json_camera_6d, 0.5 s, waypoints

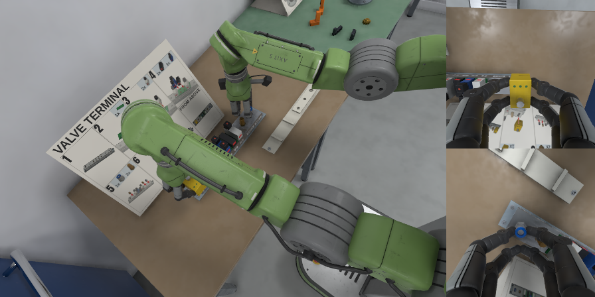R 65 -123 795, 20 47 86, -9 88 -46, 13, tips 18 -13 146, 18 15 146, -18 5 146, -18 -6 146. L -77 83 627, 18 47 86, -60 75 -28, 27, tips 19 21 145, 18 -22 145, -18 -22 146, -18 22 146. Base. Camera 699, -18 -47 -86
{"right": {"position": [0.065, -0.123, 0.795], "rotation": [0.976, -0.011, -0.217, -0.093, 0.881, -0.464], "gripper": 0.013, "thumb": [0.018, -0.013, 0.146], "index": [0.018, 0.015, 0.146], "middle": [-0.018, 0.005, 0.146], "ring": [-0.018, -0.006, 0.146]}, "left": {"position": [-0.077, 0.083, 0.627], "rotation": [0.781, 0.463, -0.420, -0.597, 0.751, -0.282], "gripper": 0.027, "thumb": [0.019, 0.021, 0.145], "index": [0.018, -0.022, 0.145], "middle": [-0.018, -0.022, 0.146], "ring": [-0.018, 0.022, 0.146]}, "base": [0.000, 0.000, 0.000]}

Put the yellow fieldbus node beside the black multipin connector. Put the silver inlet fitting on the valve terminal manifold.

{"right": {"position": [0.065, -0.121, 0.798], "rotation": [0.977, -0.011, -0.215, -0.093, 0.880, -0.466], "gripper": 0.000, "thumb": [0.018, -0.004, 0.142], "index": [0.018, 0.000, 0.140], "middle": [-0.018, -0.010, 0.138], "ring": [-0.018, 0.009, 0.139]}, "left": {"position": [-0.076, 0.083, 0.626], "rotation": [0.781, 0.463, -0.419, -0.597, 0.751, -0.282], "gripper": 0.012, "thumb": [0.019, -0.004, 0.134], "index": [0.018, 0.013, 0.129], "middle": [-0.018, 0.014, 0.128], "ring": [-0.018, -0.013, 0.128]}, "base": [0.000, 0.000, 0.000]}
